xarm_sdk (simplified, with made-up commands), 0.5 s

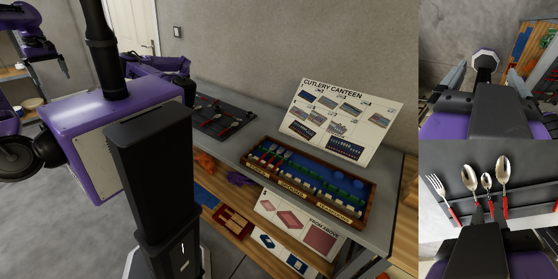R 383 -534 939, -1 0 -100, -100 -2 1, 25. L 523 39 1182, 0 0 -100, 0 -100 0, 94. Base. Camera -465 210 1486, 52 -60 -60, -74 -67 3
right.set_servo_cartesian([382.6, -533.6, 939.2, 179.3, 0.0, -88.7])
right.set_gripper_position(223)
left.set_servo_cartesian([522.8, 38.8, 1181.9, -180.0, 0.0, 0.0])
left.set_gripper_position(850)
base.move(0.0, 0.0, 0.0)

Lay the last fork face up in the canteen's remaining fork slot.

right.set_servo_cartesian([494.9, -513.2, 925.7, 179.7, 0.0, -88.6])
left.set_servo_cartesian([522.8, 38.6, 1182.1, -180.0, 0.0, 0.0])
base.move(-0.2, 0.0, 0.0)
